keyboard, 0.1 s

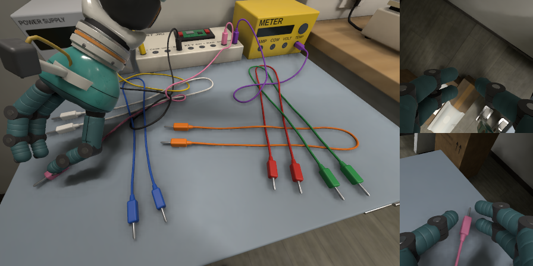R -206 188 106, -52 59 -62, -86 -34 39, 19, tips 0 -18 146, 12 18 146, -12 18 147. L -496 -4 149, -33 94 5, 66 20 72, 18, tips 0 18 146, 12 -18 147, -12 -17 147. Base. Head -15 52. Camera 235, 0 79 61, 100 0 0

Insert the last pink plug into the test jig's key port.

R> a1 f2 w1 L> x1
